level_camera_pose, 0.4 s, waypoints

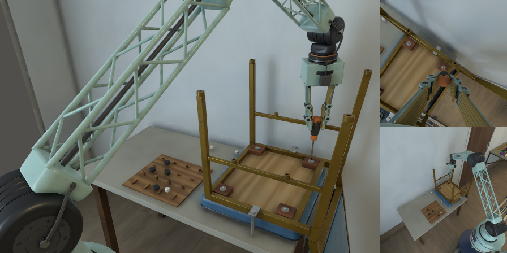R 440 520 1034, 6 100 5, 99 -5 -10, 32. Base. Camera 803, -2 44 90, 100 6 0
R610630509506600505599495490032 B500500500

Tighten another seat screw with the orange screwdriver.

R609631509505600506571501430000
